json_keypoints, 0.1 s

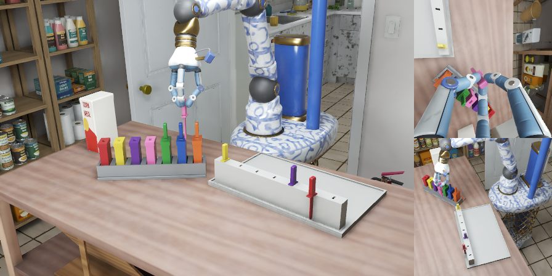R 580 36 1239, 36 17 -92, 79 -58 20, 8, tips 0 -14 146, 9 5 146, -10 6 146. Base. Camera 1478 784 1611, -74 -55 -38, -59 81 -4
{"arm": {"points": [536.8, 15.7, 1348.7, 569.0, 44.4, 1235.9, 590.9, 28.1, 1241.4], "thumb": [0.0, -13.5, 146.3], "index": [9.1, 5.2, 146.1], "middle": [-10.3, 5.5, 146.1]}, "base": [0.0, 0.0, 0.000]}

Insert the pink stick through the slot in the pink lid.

{"arm": {"points": [545.6, -43.0, 1349.3, 577.3, -15.7, 1236.4, 593.9, -26.2, 1240.3], "thumb": [0.0, -4.5, 142.3], "index": [1.1, 0.2, 142.1], "middle": [-0.3, -2.5, 140.1]}}
